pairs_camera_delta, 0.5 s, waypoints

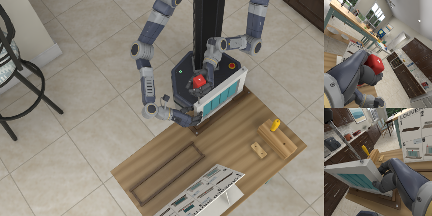R 170 15 1754, 73 -32 60, 61 69 -38, 18, tips 16 30 124, 20 64 125, 5 64 125, -12 63 122, -27 60 109. L 117 -76 1503, -84 54 -6, -52 -76 40, 5, tips 15 -31 122, 21 -54 124, 5 -47 121, -12 -52 120, -27 -66 109. Base. Camera 1779, -8 -41 -91

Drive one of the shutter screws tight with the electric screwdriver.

R: position x=+0 y=+1 z=+3 rotation rx=+0.3 ry=-0.3 rz=+0.2 grip=-15 thumb thumb_x=+2 thumb_y=+30 thumb_z=-12 index index_x=-1 index_y=-17 index_z=-6 middle middle_x=+0 middle_y=-10 middle_z=-4 ring ring_x=+0 ring_y=-5 ring_z=-2 little little_x=+0 little_y=+1 little_z=+0 | L: position x=+1 y=+2 z=+4 rotation rx=+0.1 ry=+0.2 rz=-0.1 grip=-5 thumb thumb_x=+1 thumb_y=-18 thumb_z=-5 index index_x=-1 index_y=+13 index_z=-5 middle middle_x=+0 middle_y=+0 middle_z=+0 ring ring_x=+0 ring_y=+3 ring_z=-1 little little_x=+0 little_y=+2 little_z=+0 | base forward=+0 left=+0 turn_left=+0.0
